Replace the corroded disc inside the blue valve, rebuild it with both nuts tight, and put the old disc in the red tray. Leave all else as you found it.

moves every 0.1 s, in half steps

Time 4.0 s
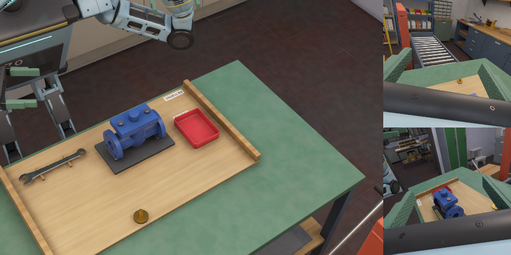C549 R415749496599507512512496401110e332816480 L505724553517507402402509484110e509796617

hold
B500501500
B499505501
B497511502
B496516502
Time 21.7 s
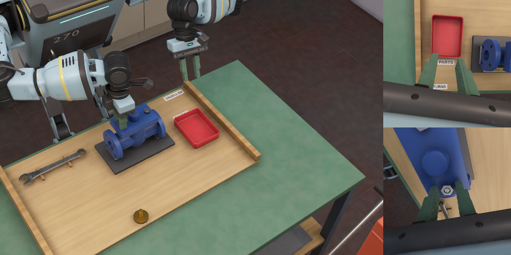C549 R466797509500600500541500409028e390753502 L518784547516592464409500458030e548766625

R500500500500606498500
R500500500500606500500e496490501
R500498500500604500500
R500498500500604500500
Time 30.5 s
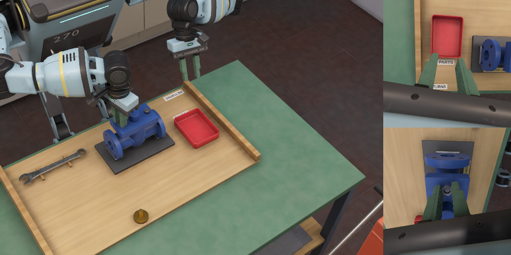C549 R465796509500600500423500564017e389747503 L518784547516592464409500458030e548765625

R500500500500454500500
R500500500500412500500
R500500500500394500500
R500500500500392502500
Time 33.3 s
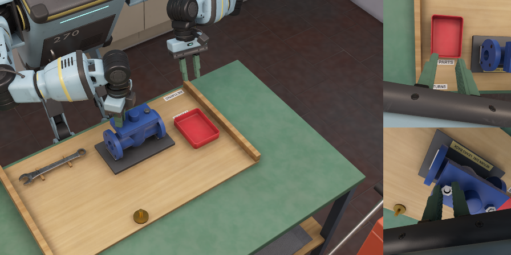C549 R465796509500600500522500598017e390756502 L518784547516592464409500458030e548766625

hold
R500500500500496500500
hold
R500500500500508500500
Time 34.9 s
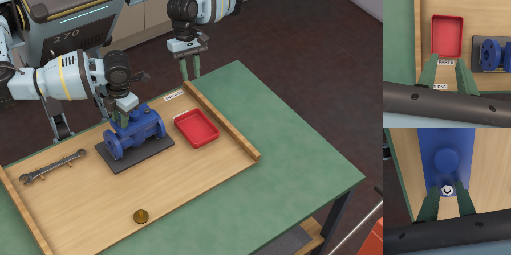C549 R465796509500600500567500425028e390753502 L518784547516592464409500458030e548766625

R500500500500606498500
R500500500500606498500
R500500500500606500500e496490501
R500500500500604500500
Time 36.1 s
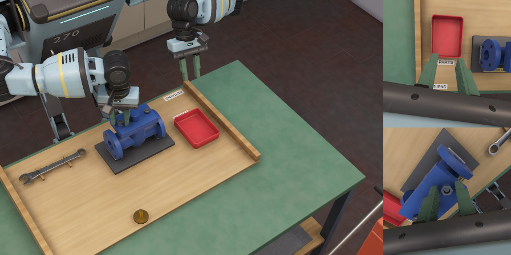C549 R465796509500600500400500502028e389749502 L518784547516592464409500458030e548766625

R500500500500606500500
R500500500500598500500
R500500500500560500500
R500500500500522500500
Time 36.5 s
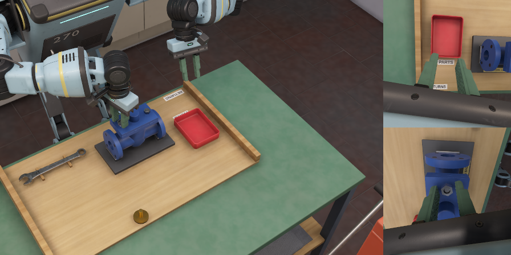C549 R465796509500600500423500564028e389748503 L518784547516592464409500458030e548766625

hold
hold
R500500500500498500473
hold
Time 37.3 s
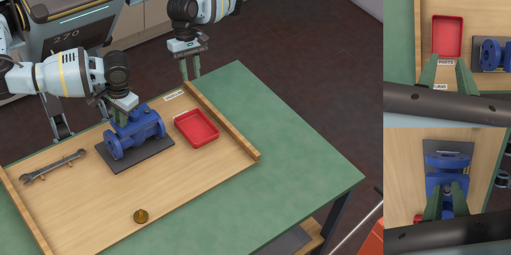C549 R465796509500600500422500562017e389748503 L518784547516592464409500458030e548766625

R500500500500412500500
R500500500500396500500
R500500502500392500500e502502500
R498500502500392502500
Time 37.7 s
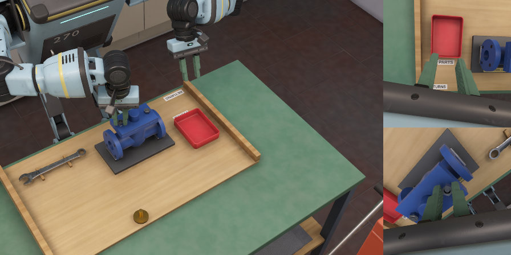C549 R466796509500600500401500483017e389749502 L518784547516592464409500458030e548766625

R498500502500392502500
R498500502500390502500
R498500500500392502500
R498500500500392502500
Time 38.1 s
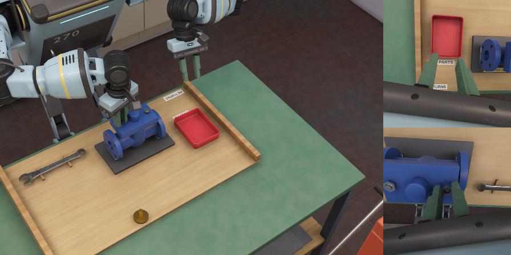C549 R466796509500600500446500416017e390751502 L518784547516592464409500458030e548766625

R498500500500392502500
R498500500500392502500
R498500500500390502500e500502500
R498500500500390502500
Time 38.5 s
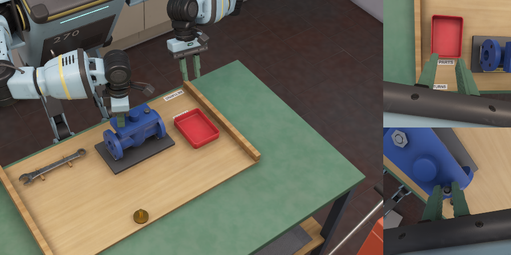C549 R466796509500600500526500404017e390752502 L518784547516592464409500458030e548766625

R498500498500390502500
R498500498500392502500
R498500498500392502500
R498500498500392502500
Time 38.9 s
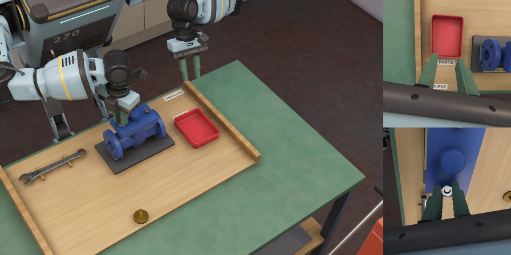C549 R466796509500600500589500454017e390754502 L518784547516592464409500458030e548766625

R498500498500392500500
R498500498500392500500e500496500
R500500498500390502500
R500500498500392502500
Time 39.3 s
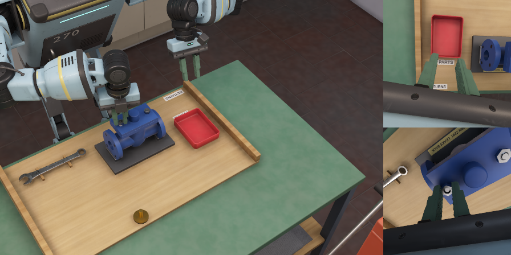C549 R465796509500600500594500535017e390754502 L518784547517592464409500458030e548765625

R500500498500392500500
R500500498498392500500
R500500498498396500500
R500500498500418502500
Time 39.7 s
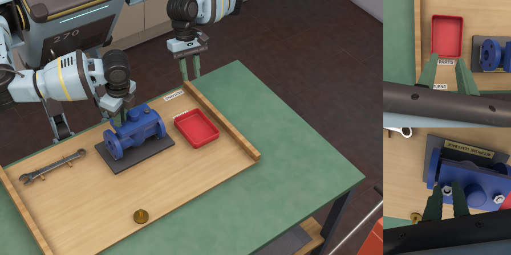C549 R465796509500600500541500591017e390756502 L518784547516592464409500458030e548765625

R500500500500444502500
R502500500500464500500
R502500500500476500511
hold
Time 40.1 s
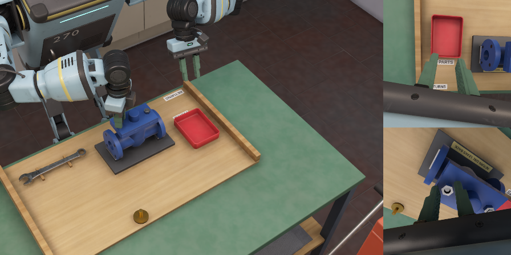C549 R465796509500600500517500598028e391756502 L518784547517592464409500458030e548765625

R500500500500498500500
hold
R500500500500508500500
R500500500500544500500
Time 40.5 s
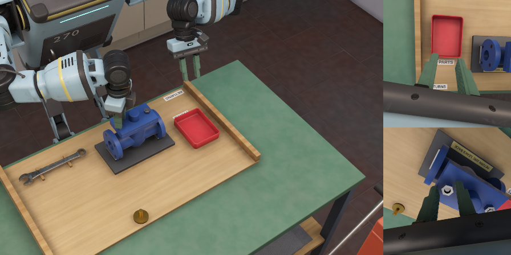C549 R465796509500600500524500597028e391756502 L518784547517592464409500458030e548765625

R500500500500584498500
R500500500500602498500
R500500500500604500500e498490500
R500500500500606500500
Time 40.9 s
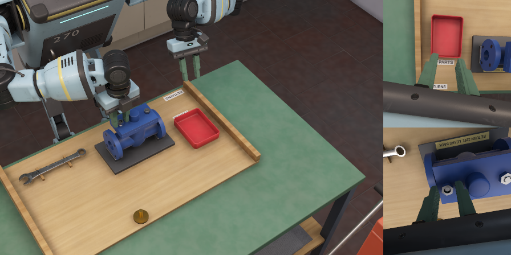C549 R465796509500600500585500553028e390755502 L518784547516592464409500458030e548766625

R500500500500604500500
R500500500500604500500
R500500500500604500500
R500500500500606498500
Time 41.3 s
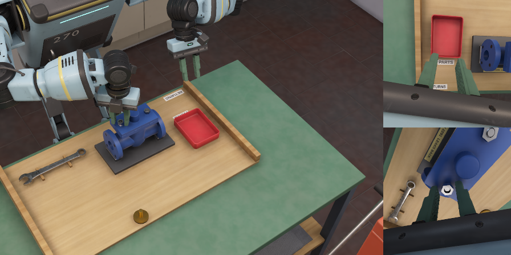C549 R465796509500600500597500477028e390754502 L518784547516592464409500458030e548766625

R500500500500606498500
R500500500500606500500e496488501
R500500500500606500500
R500500500500604500500
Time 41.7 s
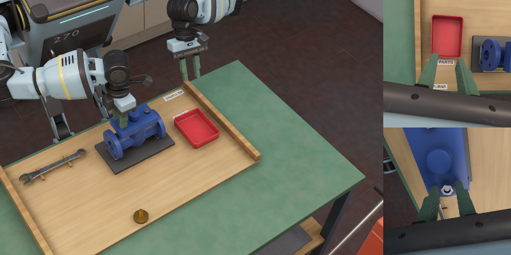C549 R465796509500600500558500419028e390753502 L518784547516592464409500458030e548766625

R500500500500604500500
R500500500500606500500
R500500500500606498500
R500500500498604498500
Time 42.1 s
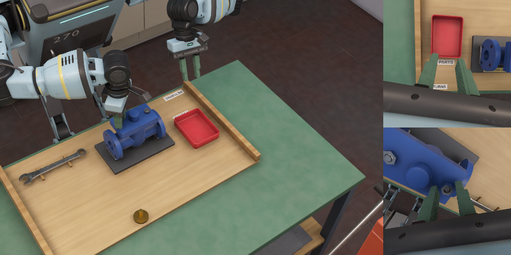C549 R466796509500600500482500402028e390752502 L518784547516592464409500458030e548766625

R500500500500604500500
R500500500500606500500
R500500500500606500500e500486502
R500500500500606500500
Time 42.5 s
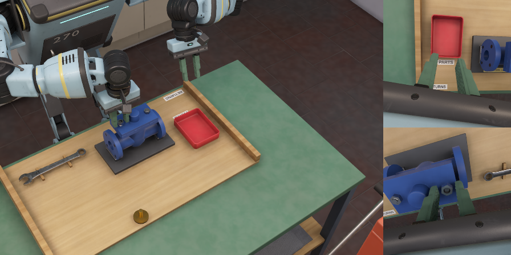C549 R465796509500600500411500454028e390750502 L518784547516592464409500458030e548766625

R500500500500606498500
R500500500500604498500
R500500498500604500500
R500500500500606500500
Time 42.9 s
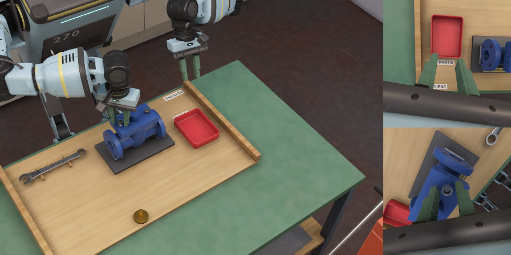C549 R465796509500600500405500532028e389749502 L518784547516592464409500458030e548766625

R500500500500598500500
R500500500500560500500
R500500500500522500500
hold
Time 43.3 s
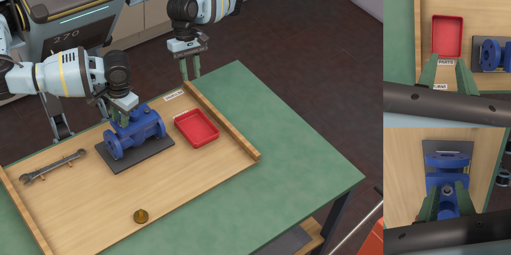C549 R466796509500600500424500565028e389748503 L518784547516592464409500458030e548766625

hold
R500500500500498500473
hold
hold
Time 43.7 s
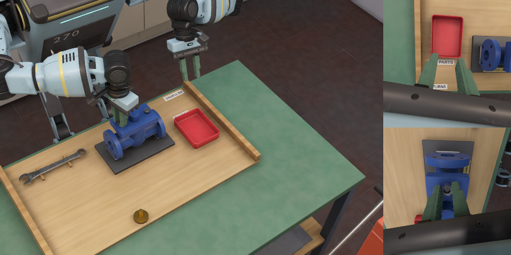C549 R465796509500600500423500564017e389748503 L518784547516592464409500458030e548766625

hold
R500500500500492500500
R500500500500454500500e498498500
R500500500500414500500
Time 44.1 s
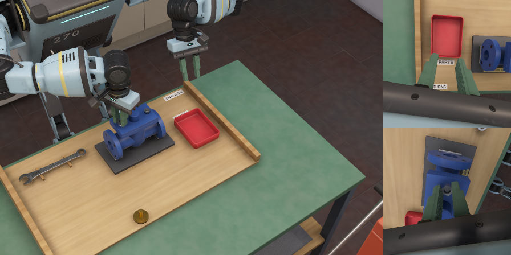C549 R466796509500600500414500551017e389748503 L518784547516592464409500458030e548766625

R500500500500396500500
R500500500500390502500
R498500500500392502500
R498500500500390500500
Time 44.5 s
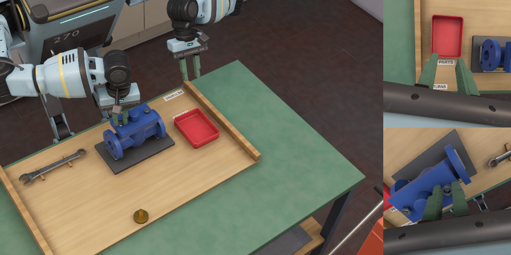C549 R466796509500600500404500473017e389750502 L518784547516592464409500458030e548766625

R498500500500392500500
R498500500500392502500e500502500
R498500500500392502500
R498500500500390502500
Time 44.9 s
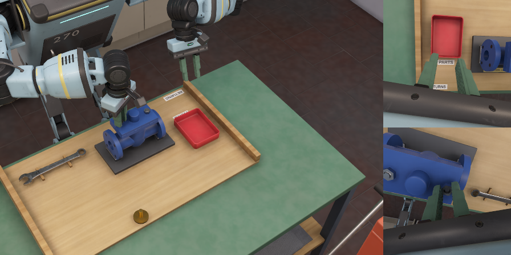C549 R466796509501600500465500406017e390751502 L518784547516592464409500458030e548765625

R498500500500392502500
R498500500500392502500
R498500500500392502500
R498500500500390502500
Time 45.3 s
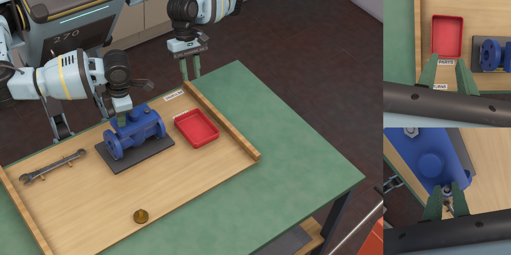C549 R466796509500600500545500411017e390753502 L518784547516592464409500458030e548766625

R498500500500390502500
R498500498500390502500e500500500
R498500498500392502500
R498500498500392500500
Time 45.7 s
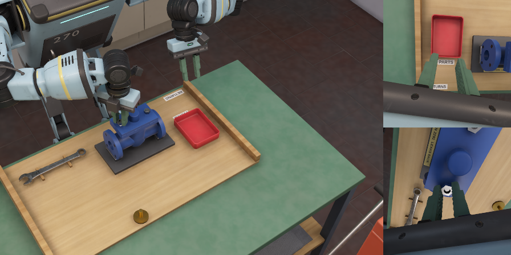C549 R466795509500600500596500473017e390754502 L518784547516592464409500458030e548766625

R498500498500392502500
R500500498500390502500
R500500498500392502500
R500500498500392500500
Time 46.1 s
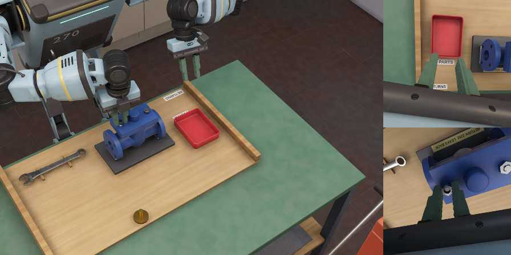C549 R465795509500600500589500545017e390755502 L518784547517592464409500458030e548766625

R500500500500392500500e500498500
R500500500498396500500
R500500500498418500500
R500500500500444502500
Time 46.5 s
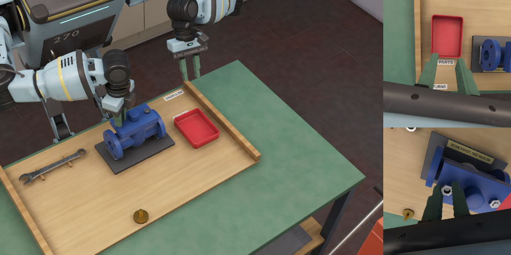C549 R465795509500600500531500595017e390756502 L518784547516592464409500458030e548766625

R500500500500464502500
R500500500500478500511
R500500500500488500500
hold
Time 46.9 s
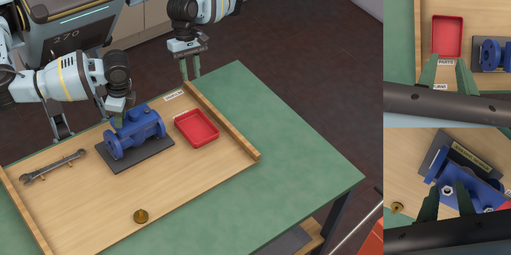C549 R465795509500600500517500599028e390756502 L518784547516592464409500458030e548766625

hold
R500500500500508500500
R500500500500544500500
R500500500500584498500
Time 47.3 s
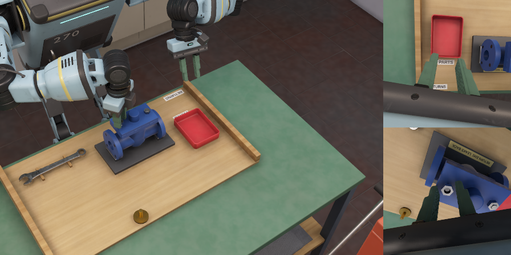C549 R465795509500600500531500595028e391756502 L518784547516592464409500458030e548766625

R500500500500602498500
R500500500500606500500
R500500500500606500500e502488502
R500500500500604500500
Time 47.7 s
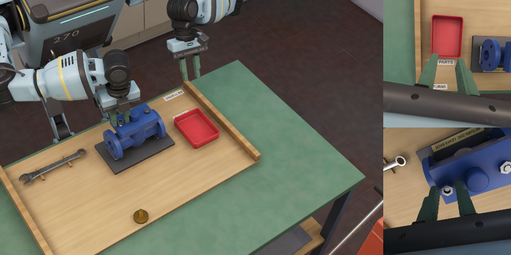C549 R465796509500600500590500545028e390755502 L518784547516592464409500458030e548766625

R500500500500604500500
R500502500500606500500
R500500500500606498500
R500500500500606498500
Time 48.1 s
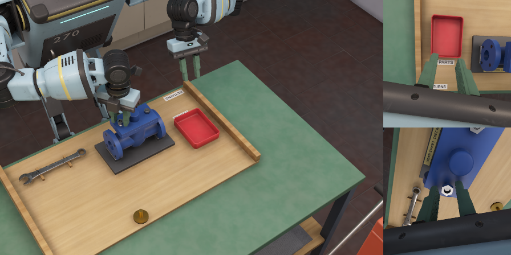C549 R465795509500600500590500457028e390754502 L518784547516592464409500458030e548766625

R500500500500606500500
R500500500500604500500
R500500500500606500500e496488501
R500500500500606498500
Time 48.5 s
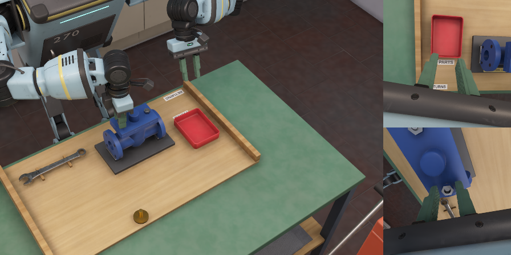C549 R466796509500600500532500405028e390753502 L518784547516592464409500458030e548766625

R500498498498606498500
R500500500500606500500
R500500500500604500500
R500500500500604500500
